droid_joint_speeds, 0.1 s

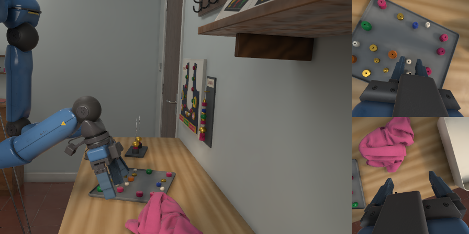R joints 2 10 114 1 -104 -2, 540 -230 164, 34 0 -94, 0 -100 0, 94. L joints -7 -10 113 -8 -69 15, 496 193 66, 57 6 -82, 12 -99 0, 30. Torso joints 712. Camera 720 -1113 515, -2 99 -16, 100 3 5

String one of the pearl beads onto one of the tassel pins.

[0.00, 0.00, -0.01, 0.00, 0.00, 0.00, 0.00, 0.06, 0.10, -0.29, 0.03, 0.19, -0.03, 0.68, 0.000]
